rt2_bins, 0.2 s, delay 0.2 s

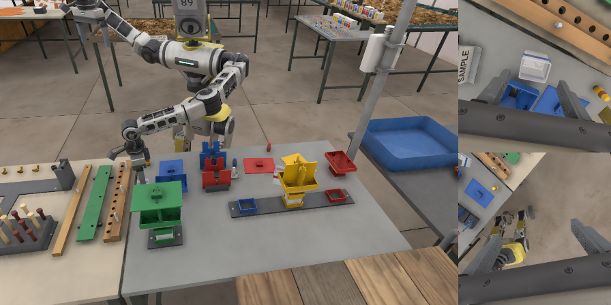R 301 -300 1317, 0 0 -100, 0 -100 0, 110. L 548 22 919, 0 0 -100, -71 -71 0, 74. Base. Camera 1152 621 1651, -74 -29 -61, -38 92 3

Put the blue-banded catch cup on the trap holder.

0 128 128 128 128 128 128 0 128 128 111 128 128 128 83 128 128 128
